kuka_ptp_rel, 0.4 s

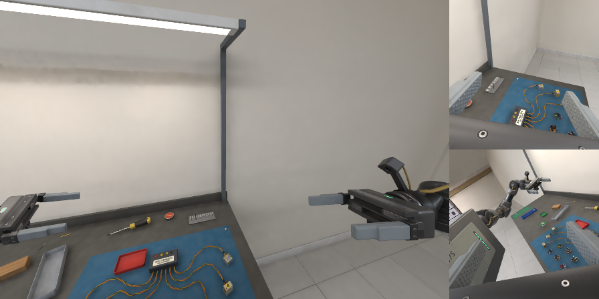R joints 51 48 -6 125 -59 41 -72, 398 -176 460, -11 99 -7, 96 9 -28, 110. L joints -17 71 53 106 -63 42 -122, 439 476 375, 57 -79 -21, -82 -56 -15, 110. Torso joints 781. Base. Camera 145 8 669, 94 9 -32, 10 -100 0

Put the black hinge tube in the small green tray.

R: PTP_REL {A1 0.17, A2 -0.13, A3 -0.12, A4 0.02, A5 -0.02, A6 -0.15, A7 0.07}
L: PTP_REL {A1 -0.18, A2 -0.12, A3 0.57, A4 -0.10, A5 -0.52, A6 0.18, A7 -0.22}
SET_base({forward 15.8, left -0.5, turn_left -4.20})
